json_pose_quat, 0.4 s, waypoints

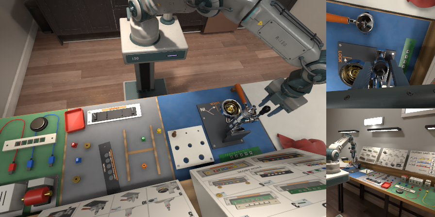R 604 408 200, 0 0 -100, 96 28 0, 37. Base. Camera 826 -71 707, -48 14 -87, 18 98 6
{"arm": {"position": [0.604, 0.408, 0.200], "rotation": [0.001, 0.599, 0.801, -0.001], "gripper": 0.037}, "base": [0.000, 0.000, 0.000]}

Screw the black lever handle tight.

{"arm": {"position": [0.603, 0.408, 0.200], "rotation": [-0.003, 0.207, 0.978, -0.002]}}
